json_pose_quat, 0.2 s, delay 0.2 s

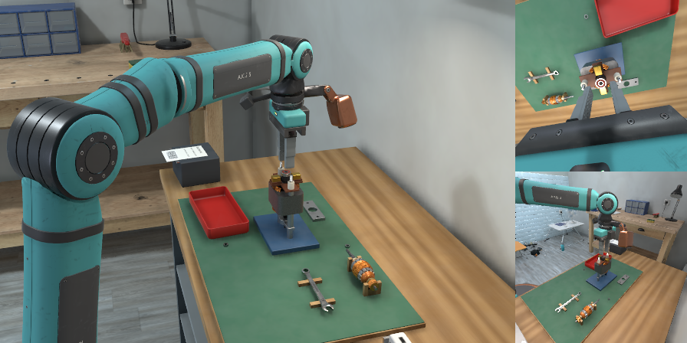R 556 437 204, 0 0 -100, -3 100 0, 33. Camera 218 -686 728, 21 88 -43, 97 -24 -1
{"arm": {"position": [0.556, 0.437, 0.204], "rotation": [0.002, -0.013, 1.000, 0.000], "gripper": 0.033}}

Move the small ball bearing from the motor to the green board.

{"arm": {"position": [0.556, 0.437, 0.199], "rotation": [0.001, -0.013, 1.000, 0.000]}}
